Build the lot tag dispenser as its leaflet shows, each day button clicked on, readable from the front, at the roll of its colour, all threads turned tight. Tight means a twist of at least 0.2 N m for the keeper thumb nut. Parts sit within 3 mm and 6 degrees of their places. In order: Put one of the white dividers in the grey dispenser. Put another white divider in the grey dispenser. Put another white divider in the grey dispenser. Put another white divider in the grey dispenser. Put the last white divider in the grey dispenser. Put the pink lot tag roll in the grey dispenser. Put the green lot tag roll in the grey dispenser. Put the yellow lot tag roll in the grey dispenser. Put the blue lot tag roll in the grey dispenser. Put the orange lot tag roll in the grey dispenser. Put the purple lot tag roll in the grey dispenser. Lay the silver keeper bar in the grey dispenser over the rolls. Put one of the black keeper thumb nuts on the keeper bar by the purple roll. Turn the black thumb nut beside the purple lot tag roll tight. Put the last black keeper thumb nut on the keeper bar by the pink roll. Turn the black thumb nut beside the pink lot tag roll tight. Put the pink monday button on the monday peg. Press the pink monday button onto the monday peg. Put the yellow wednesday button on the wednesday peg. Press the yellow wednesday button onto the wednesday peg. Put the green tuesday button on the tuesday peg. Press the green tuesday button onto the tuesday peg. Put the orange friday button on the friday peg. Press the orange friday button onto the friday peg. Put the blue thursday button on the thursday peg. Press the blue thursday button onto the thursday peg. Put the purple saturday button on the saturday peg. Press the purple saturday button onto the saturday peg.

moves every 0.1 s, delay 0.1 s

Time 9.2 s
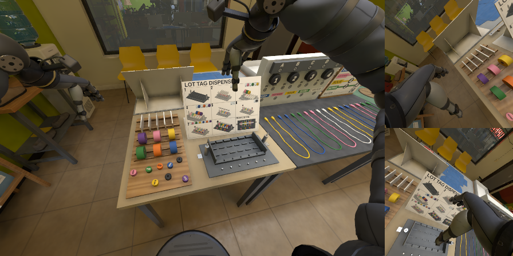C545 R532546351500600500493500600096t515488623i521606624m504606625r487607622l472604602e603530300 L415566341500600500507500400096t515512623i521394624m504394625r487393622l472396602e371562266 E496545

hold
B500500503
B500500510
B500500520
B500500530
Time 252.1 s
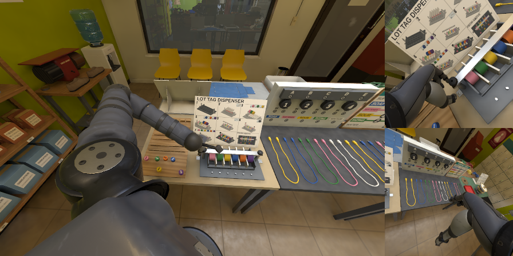C546 R632545266500600500572500569096t515488623i521606624m504606625r487607622l472604602e623535178 L514646348499600500468500405020t515476624i514425626m507457573r490459563l478461559e436564349 E546545

L518500489499499500500i502508499
L514500489499499500500i502510499r500501501
L511500500500499500500i501511499r500501501
L508500515
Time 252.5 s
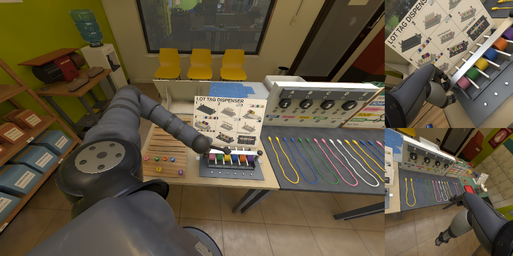C546 R632545266500600500572500569096t515488623i521606624m504606625r487607622l472604602e623535178 L521646345499600500470500405018t515476624i516430625m506456574r490460565l478461560e444566351 E546545

L507500523500499500500i499500500
L504500524500498500500i499497500
L497500513500498500500
L490499503500498499500
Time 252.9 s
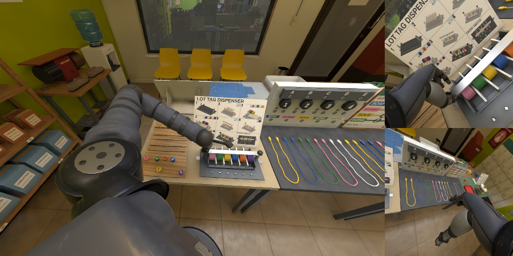C546 R632545266500600500572500569096t515488623i521606624m504606625r487607622l472604602e623535178 L523646354499600500472500404018t516477624i515431625m506456574r490460566l478461560e445566351 E546545

L484499500t498500500
L480500504500499500500t495500500
L480501508500498501500t491500499
L483501510t489495499e487495496
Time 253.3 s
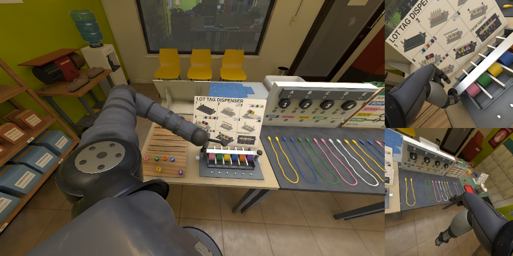C546 R632545266500600500572500569096t515488623i521606624m504606625r487607622l472604602e623535179 L517646355500600499474499404026t522484625i515430625m506456574r490460566l478461560e439565351 E546545

L487500500501498500500t491490498e492497497
L491500486t496491499e498498499
L494500476500499500500t502498500e501502500
L498499476500498500500
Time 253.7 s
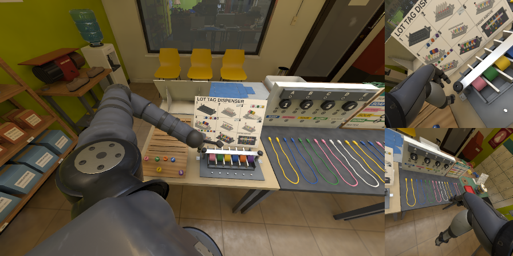C546 R632545266500600500572500569096t515488623i521606624m504606625r487607622l472604602e623535178 L513646352500600500476500403017t511475624i515430625m506456574r490460566l478461560e436564348 E546545

L504500486t504502500
L511501497499499500500t502501500
L518500500499499500500
L522500496500499500500
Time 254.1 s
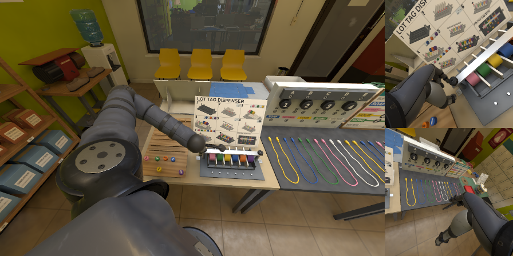C546 R632544266500600500572500569096t515488623i521606624m504606625r487607622l472604602e624535178 L515646348500600500479500402020t515476624i514426625m506456574r490460566l478461560e440565350 E546545

L520500491500499500500i502507500
L516500490i502510499
L511500502499499500500i502512499
L506500516i500506499
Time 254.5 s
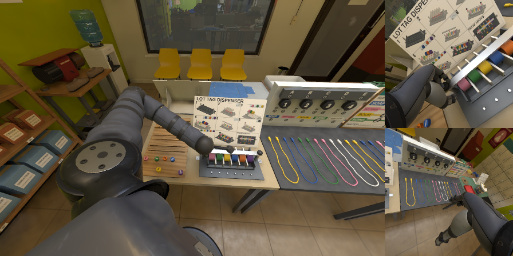C546 R632545266500600500572500569096t515488623i521606624m504606625r487607622l472604602e622535178 L521646346500600500481500402019t515476624i515430625m506456574r490460566l478461560e447567352 E546545

L504499525500499500500i499499500
L502500524500498500500
L496500513
L489499502500499500500
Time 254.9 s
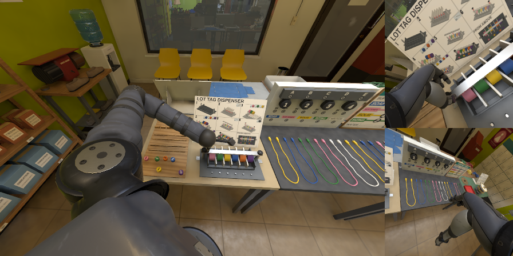C546 R632545266500600500572500569096t515488623i521606624m504606625r487607622l472604602e623535178 L523646355499600499483499401018t515477624i515431625m506456574r490460566l478461560e448567352 E546545

L483499499501498500500t499500500i500499500
L480500501t496500500e485496496
L480501505500498500500t491499500e484494496
L481501508e485493496
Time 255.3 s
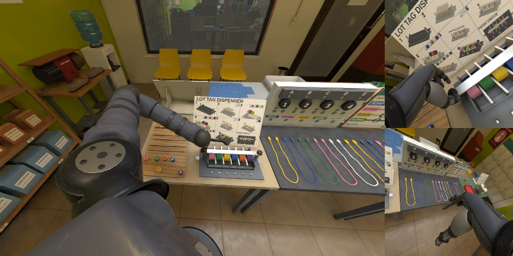C546 R632545266500600500572500569096t515488623i521606624m504606625r487607622l472604602e623535179 L517646355500600500485500401025t523483625i515430625m506456574r490460566l478461560e442566351 E546545

R498500502 L486501499500498500500t490490499e490498497
L493500485t495490498
L498500476500499501500t501498499
L501500476500499501500t504501500
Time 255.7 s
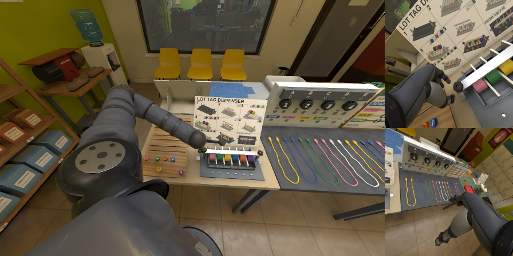C546 R632545266500600500572500569096t515488623i521606624m504606625r487607622l472604602e623535178 L513646351500600500488500401017t511475624i515430625m506456574r490460566l478461560e439565349 E546545

L506500486500498500500
L511500498
L517500501500499500500
L522500499500499500500i501504500
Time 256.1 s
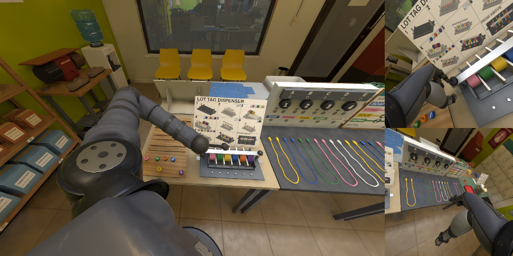C546 R632545266500600500572500569096t515488623i521606624m504606625r487607622l472604602e624535178 L515646347499600500491500400021t515476624i514425625m506456574r490460566l478461560e444567351 E546545

L521500494i502508500
L517500492499499500500i502511499
L510499503i502512499
L504499517500499500500
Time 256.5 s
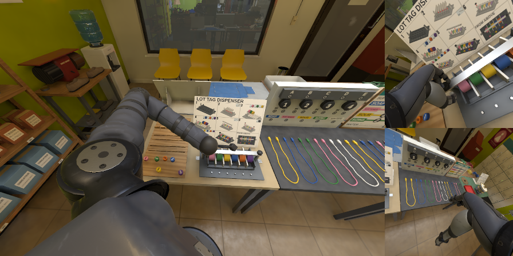C546 R632545266500600500572500569096t515488623i521606624m504606625r487607622l472604602e622535178 L522646346499600500493499400019t515477624i515430625m506456574r490460566l478461560e450569352 E546545

L501500525500499499500i500499500e496493500
L499501524500498499500i499497500
L494500513500498500500
L489499500i499498500
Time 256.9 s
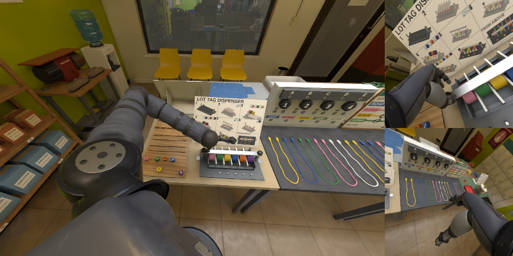C546 R632545266500600500572500569096t515488623i521606624m504606625r487607622l472604602e623535178 L523647355500600499495499400019t516477624i516431625m506456574r490460566l478461560e450567352 E546545

L484499497501499500500
R499499499 L481500498500498500500t495500500
L485501501t492499500
L490501502t489495499
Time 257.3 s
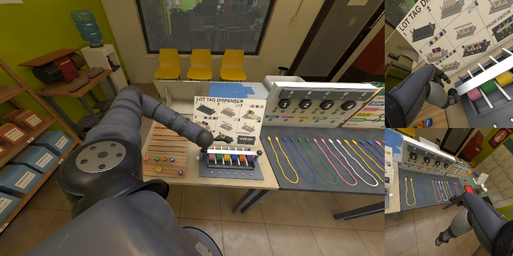C546 R632545266500600500572500569096t515488623i521606624m504606625r487607622l472604602e623535179 L517646354500600499497499400025t522483625i515430625m506456574r490460566l478461560e445567352 E546545

Lt491491499
Lt494490498
Lt497490498
Lt500490498
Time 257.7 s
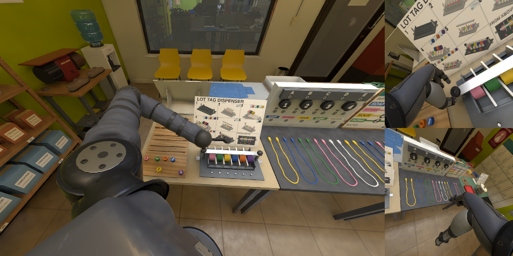C546 R632545266500600500572500569096t515488623i521606624m504606625r487607622l472604602e623535178 L516646354500600499497499400023t511481624i515430625m506456574r490460566l478461560e444567351 E546545

Lt502490499
Lt503490499
L497500504t504490499
L492500507501499500500t505491499
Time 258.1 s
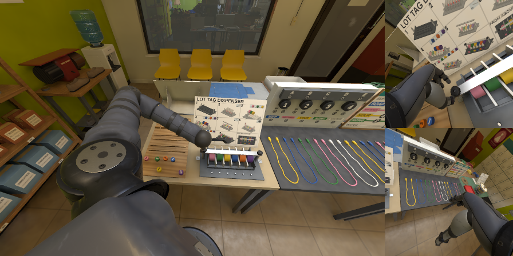C546 R632545266500600500572500569096t515488623i521606624m504606625r487607622l472604602e623535178 L516647354500600499497499400020t510478624i515430625m506456574r490460566l478461560e444567351 E546545

L491499500501498500500t506491499
L494499486500498500500t506493499
L499500477500498500500
L502500475t502503501
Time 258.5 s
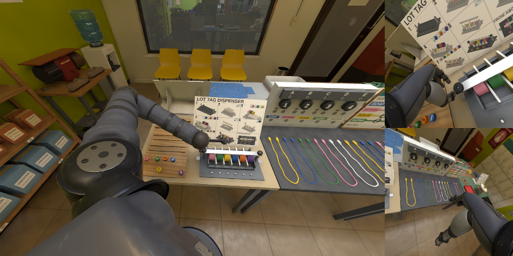C546 R632545266500600500572500569096t515488623i521606624m504606625r487607622l472604602e623535178 L513646352500600500499500400012t516469623i515430625m506456574r490460566l478461560e441567350 E546545

L506500483500499500500t499507501e514502504
L510500497500498500500
L515500503
L521500502499499500500t499502500i501503500
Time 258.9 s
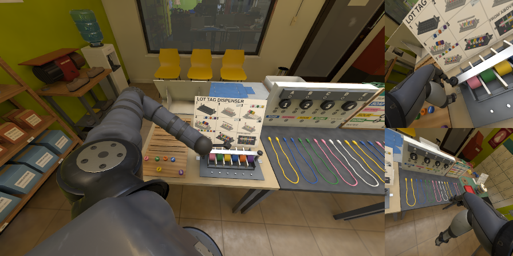C546 R632545266500600500572500569096t515488623i521606624m504606625r487607622l472604602e624535178 L515646347499600500502500400019t516475624i514426625m506456574r490460566l478461560e447568352 E546545

L522500498499499500500i502506500
L520500494i503510499
L512500500500499500500i502512499
L504499514i501510499
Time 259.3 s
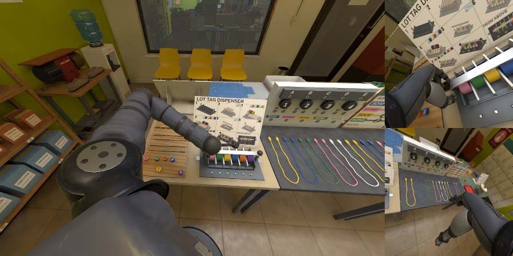C546 R632545266500600500572500569096t515488623i521606624m504606625r487607622l472604602e623535178 L522646346499600500504500400019t515476624i516429625m506456574r490460566l478461560e454570352 E546545

L499499524500498500500i499501500
L496500525i499497500
L494501515500499500500
L491500502500499500500
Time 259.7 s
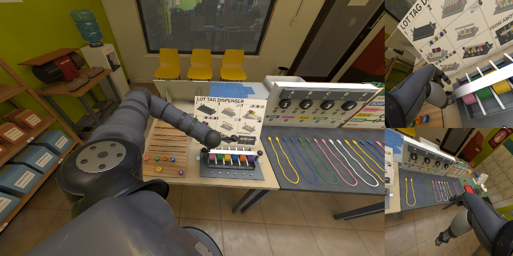C546 R632545266500600500572500569096t515488623i521606624m504606625r487607622l472604602e623535178 L522646355499600500506500400018t515477624i516431625m506456574r490460566l478461560e453569352 E546545

L486499495500498500500t499499500
L481500496500498500500
L479501500500498500500t494499500
L479501504t491496499
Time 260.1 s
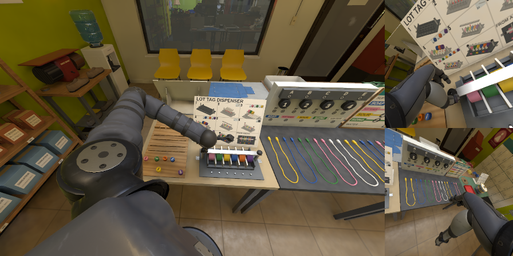C546 R632545266500600500572500569096t515488623i521606624m504606625r487607622l472604602e622535179 L517646354500600499508499400024t521482625i515430625m506456574r490460566l478461560e447568352 E546545

R498499502 L485500499501498500500t491491499e490497498
R499500501 L495500487t495490499e503499501
L502500477500499500500t500497500
L506500475500499501500t503501500
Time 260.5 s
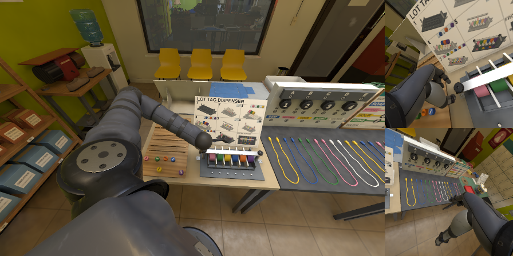C546 R632545266500600500572500569096t515488623i521606624m504606625r487607622l472604602e624535178 L513646351500600500511500401017t512475624i515430625m506456574r490460566l478461560e445567351 E546545

R501500499 L508500484500498501500
L510500498500498500500
L514500505
L520500505499499499500
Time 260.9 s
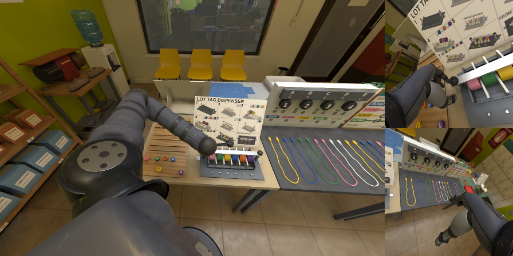C546 R632545266500600500572500569096t515488623i521606624m504606625r487607622l472604602e624535178 L515646347499600500514500401021t515477624i514426625m506456574r490460566l478461560e451570352 E546545

L522500501i502506500
L521500496500499500500i502510499
L513499502500499500500i502512499
L503500514500499500500i501510499
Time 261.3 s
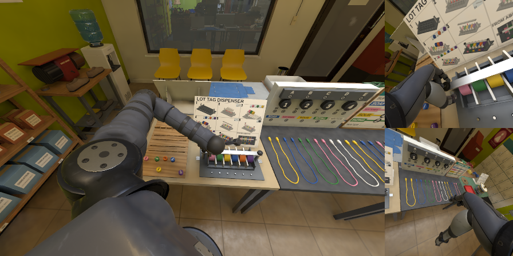C546 R632545266500600500572500569096t515488623i521606624m504606625r487607622l472604602e623535178 L523646347499600500516500401020t515477624i515429625m506456574r490460566l478461560e456571352 E546545

L495500523500499500500i499501500
L493500525500498500500i499497500e490493500
L492500515e490493500
L491500501500499499500
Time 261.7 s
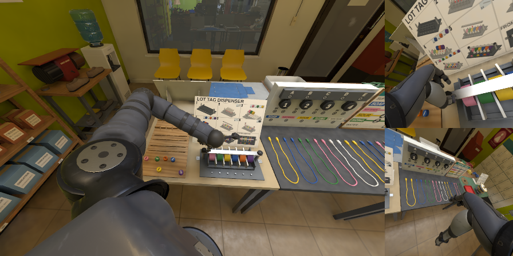C546 R632545266500600500572500569096t515488623i521606624m504606625r487607622l472604602e623535178 L522646356499600500518500402018t515477624i515431625m506456574r490460566l478461560e455570353 E546545

L487500493500498500500
L481500494
L479500498500499500500t494499500
L479501502500498500500t491496499
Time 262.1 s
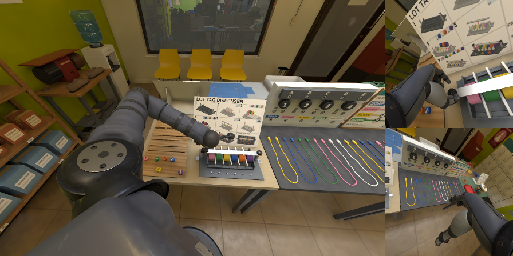C546 R632546266500600500572500569096t515488623i521606624m504606625r487607622l472604602e622535178 L516646354500600499520499402025t521483625i515430625m506456574r490460566l478461560e450569352 E546545

L486501497t491490499
L496500486500498500500t495489499
L505500477t500497500
L509500476500499501500t503501500
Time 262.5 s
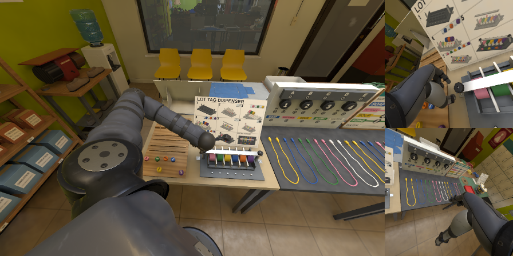C546 R632545266500600500572500569096t515488623i521606624m504606625r487607622l472604602e624535178 L513646350500600499523499403017t511475624i515430625m506456574r490460566l478461560e447569351 E546545

L509500485500498501500
L510500499500498500500e514499503
L514500507e514497503
L519500507500499499500i501503500e516501502
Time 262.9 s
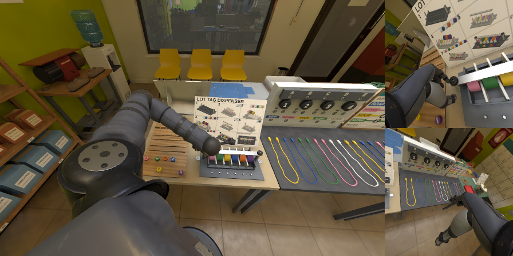C546 R632545266500600500572500569096t515488623i521606624m504606625r487607622l472604602e624535178 L516646347499600500525500403020t515476624i514426625m506456574r490460566l478461560e454571352 E546545

L522500503i502506500
L521500498500499500500i502510499
L512499503500499500500i502512499
L501499514500499500500i501511499
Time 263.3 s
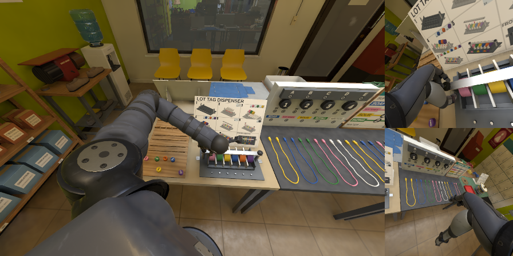C546 R632545266500600500572500569096t515488623i521606624m504606625r487607622l472604602e623535178 L523646347499600500527500404019t515476624i515428625m506456574r490460566l478461560e459572353 E546545

L493499523500498499500i500502500
L490500525i499498500
L490500515500499500500i499496500
L491500500500499500500
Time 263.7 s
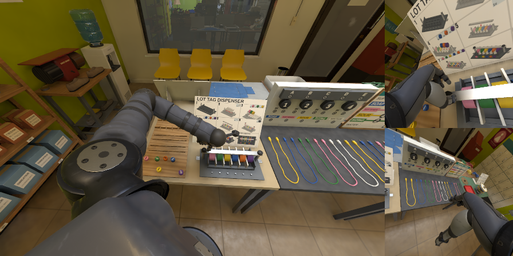C546 R632545266500600500572500569096t515488623i521606624m504606625r487607622l472604602e623535178 L521646356500600500529500404018t515477624i516432625m506456574r490460566l478461560e457570353 E546545

L488500491500498500500
L483500491
L483501494500499501500t494500500
Lt491497499
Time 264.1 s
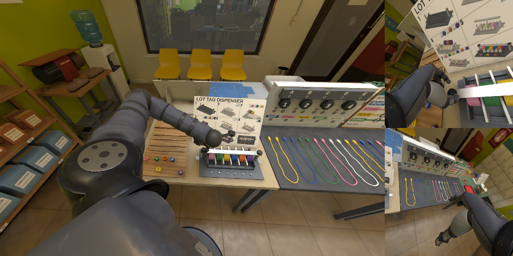C546 R632545266500600500572500569096t515488623i521606624m504606625r487607622l472604602e622535178 L516646354501600500531499405024t521482625i515430625m506456574r490460566l478461560e452570352 E546545

L494501501t491492499
Lt494491499
Lt497490499
L500500501t499490499
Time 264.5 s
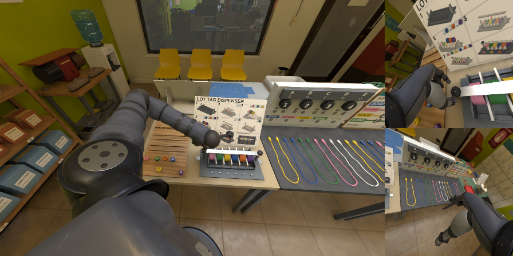C546 R632545266500600500572500569096t515488623i521606624m504606625r487607622l472604602e623535178 L515646354500600499531500405023t511481625i515430625m506456574r490460566l478461560e451570352 E546545

Lt501490499
Lt503490499
L497500503
L492500503500499500500t505491498
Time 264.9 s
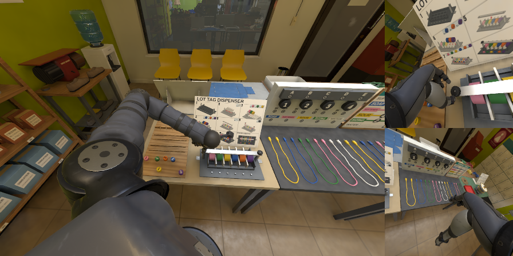C546 R632545266500600500572500569096t515488623i521606624m504606625r487607622l472604602e623535179 L515646353500600499531500405021t510478625i515430625m506456574r490460566l478461560e451570352 E546545

L490500501500498500500e494496499
L496500491t506492498e502500500
L504499481501498500500t505495499e512504502
L509500476500498500500t504499500e518507502
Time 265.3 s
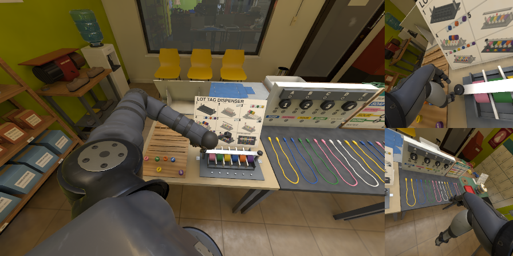C546 R632545266500600500572500569096t515488623i521606624m504606625r487607622l472604602e623535178 L513646351500600499533500406012t515470623i515430625m506456574r490460566l478461560e450570352 E546545

L511500481500498500500t500505501
L510500494t498507501
L511500505500499500500t498506501
L515500509500499500500i501504500
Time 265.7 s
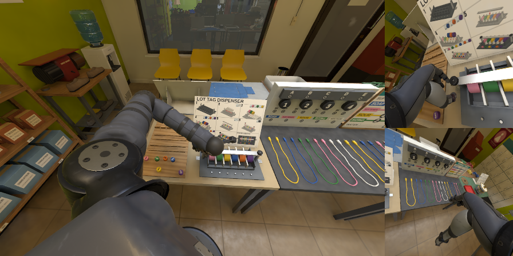C546 R632545266500600500572500569096t515488623i521606624m504606625r487607622l472604602e623535178 L516646346499600500536500407018t516474623i514426625m506456574r490460566l478461560e456572353 E546545

L520500507500499499500i501505500
L522500503500499499500i502508500
L518499502i503512499
L506499509500499500500i502513499
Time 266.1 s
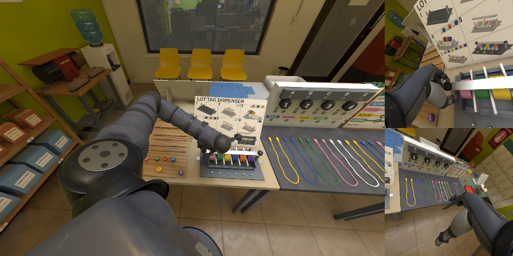C546 R632545266500600500572500569096t515488623i521606624m504606625r487607622l472604602e623535178 L523646348500600500538500408021t515476624i515424626m506456574r490460566l478461560e461573352 E546545

L495499518500498500500i501506499
L488500523i499498500
L487500520500499500500i499496500e486493500
L489500506500498500500e491495500
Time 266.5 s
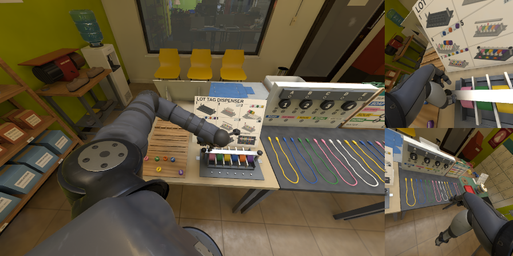C546 R632545266500600500572500569096t515488623i521606624m504606625r487607622l472604602e623535178 L521646356499600500540500408017t515476624i516432625m506456574r490460566l478461560e460572353 E546545

L490500493e493497500
L486500489500499500500
L482500491500499500500t494501501
L479501494499498501500t490501500
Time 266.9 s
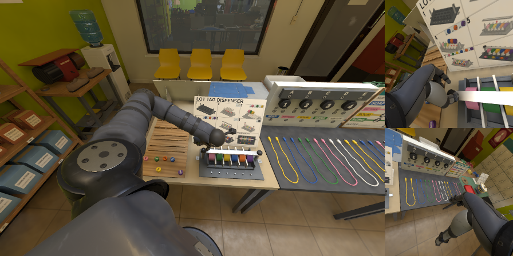C546 R632545266500600500572500569096t515488623i521606624m504606625r487607622l472604602e622535178 L516646355501600500542500409019t524477624i516430625m506456574r490460566l478461560e454570353 E546545

L480502494499498501500t489499500
R497498501 L488503488t484494499
L501502486500499501500t487489499
R500500500 L516500494t497496499
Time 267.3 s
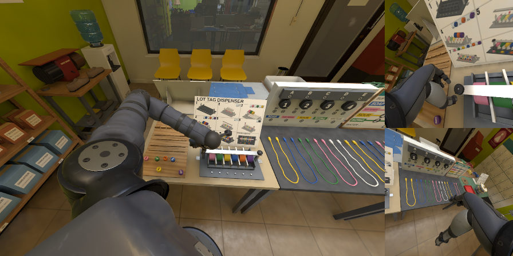C546 R632545266500600500572500569096t515488623i521606624m504606625r487607622l472604602e624535179 L512646351500600499544499410020t513478624i516430625m506456574r490460566l478461560e452571352 E546545

L520500503t503499500
R502501499 L513500505t505501500
hold
hold
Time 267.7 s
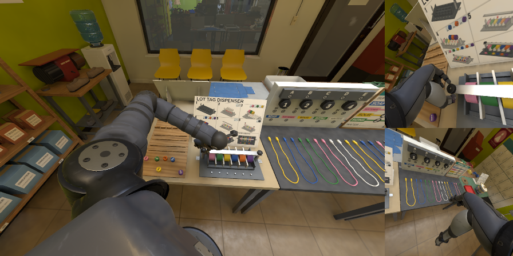C546 R632545266500600500572500569096t515488623i521606624m504606625r487607622l472604602e622535178 L518646351499600499545500411018t514476624i516430625m506456574r490460566l478461560e457572353 E546545

hold
hold
hold
hold
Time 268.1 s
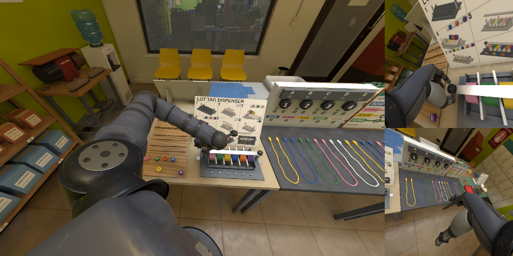C546 R632545266500600500572500569096t515488623i521606624m504606625r487607622l472604602e623535178 L518646351500600499545500411018t515476624i516430625m506456574r490460566l478461560e458572352 E546545

Lt500499500i499501500
L500501500t500496500i499504500
L500502499502500501500
L501501499503500501500t500496500i500505500
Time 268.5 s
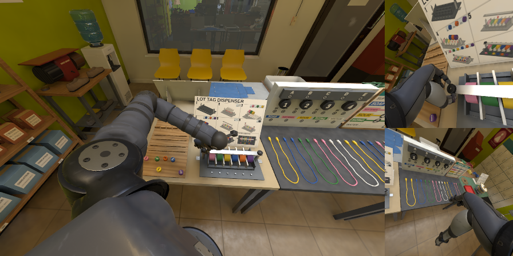C546 R632545266500600500572500569096t515488623i521606624m504606625r487607622l472604602e623535178 L518646351500600500545500411016t515474624i515432625m506456574r490460566l478461560e458572353 E546545

L501500499502500501500t500496500i500501500
hold
Lt501494499i501509498m500500499
Lt502481494i504524492m500500497r500499498l501500498
Lt504468486i507536484r500500497
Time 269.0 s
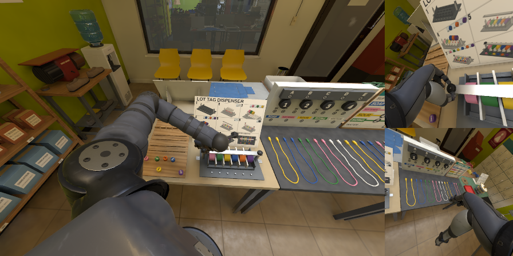C546 R632545266500600500572500569096t515488623i521606624m504606625r487607622l472604602e623535178 L518647351498600502545503411011t515471624i515434625m506456573r490460565l478461559e459573352 E546545

L500500500t504465483i507537481m500500497l501499497
Lt505464483i507537481m500500497r500500497
Lm500500497r500500497l501500497
L500500500500501500500m500500497r500500497l500500498
L500500500500506500500m500500497r500500497l500500498
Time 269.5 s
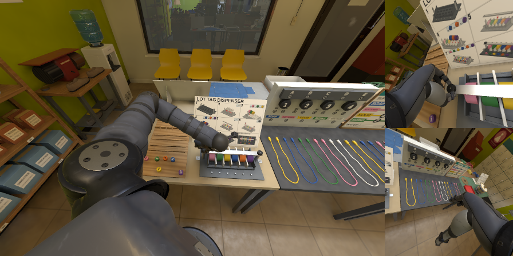C546 R632545266500600500572500569096t515488623i521606624m504606625r487607622l472604602e623535178 L518647351498600502545503410009t515470624i515435625m506456569r490460561l479460555e459573352 E546545

L500500500500512500500m500500497r500500497l500500498
L500500500500515500500e491494500
L500500500500515500500m500500497r500499498l500499498
L501500500500515499500
